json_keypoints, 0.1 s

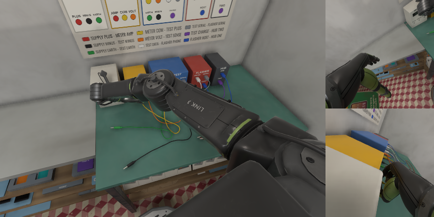R 597 -199 37, 21 -36 -91, -24 -92 30, 0, tips 17 36 106, 19 54 108, 7 46 63, -10 44 55, -22 41 51. L 331 328 259, 0 0 -100, -100 0 0, 96, tips 15 12 123, 21 -106 124, 4 -106 125, -13 -107 122, -28 -104 102. Base. Head -29 49. Camera 87 -34 576, 57 -32 -76, -49 -87 0
{"right": {"points": [572.3, -156.4, 146.2, 599.5, -189.9, 33.8, 594.7, -208.3, 39.9], "thumb": [17.1, 35.8, 106.2], "index": [19.0, 54.4, 108.2], "middle": [6.7, 45.5, 62.7], "ring": [-10.1, 43.6, 55.2], "little": [-22.3, 41.5, 50.9]}, "left": {"points": [330.8, 328.2, 378.8, 272.7, 327.7, 258.8, 388.7, 327.7, 258.7], "thumb": [15.0, 12.0, 123.1], "index": [21.1, -105.7, 124.2], "middle": [4.0, -106.2, 125.3], "ring": [-12.5, -106.9, 121.5], "little": [-28.1, -104.4, 102.2]}, "base": [0.0, 0.0, 0.000], "head": [-0.510, 0.864]}

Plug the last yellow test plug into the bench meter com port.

{"right": {"points": [581.8, -160.5, 147.4, 609.7, -194.2, 35.2, 604.8, -212.6, 41.3], "thumb": [22.4, 56.4, 93.6], "index": [22.9, 35.4, 93.1], "middle": [6.7, 45.5, 62.8], "ring": [-10.7, 43.3, 55.4], "little": [-21.6, 42.1, 50.6]}, "left": {"points": [331.9, 327.9, 378.3, 273.6, 327.5, 258.4, 389.6, 327.4, 258.1]}, "base": [0.2, -0.1, 0.000]}
